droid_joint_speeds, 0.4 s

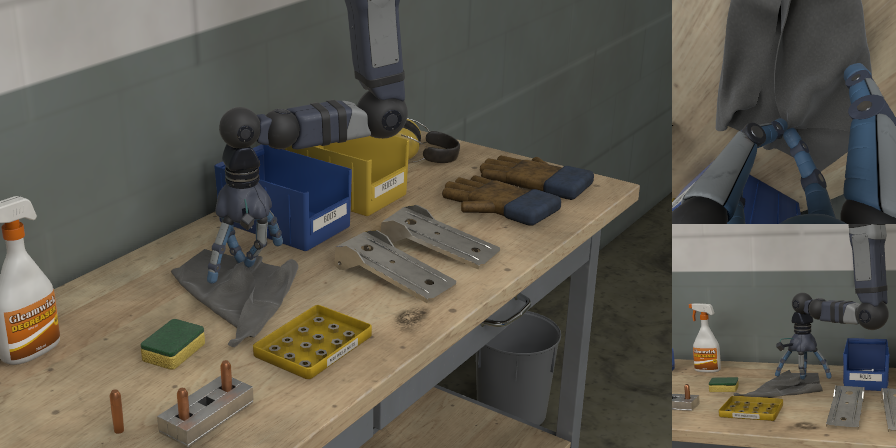R joints -58 -14 114 1 -100 58, 117 185 940, 0 0 -100, 100 -2 0, 0, tips 0 -5 148, 91 0 145, 0 10 148, -90 0 145. Torso joints 590. Base. Camera -1066 1537 1848, 53 -73 -43, -81 -58 -1

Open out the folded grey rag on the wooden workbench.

[-0.11, 0.08, 0.22, -0.08, -0.13, -0.71, 1.00, 0.000, 0.000, 0.000, 0.000, 0.000, 0.000, 0.000, 0.000, 0.000, 0.000, 0.000, 0.000, 0.000, 0.000, 0.000, 0.000]
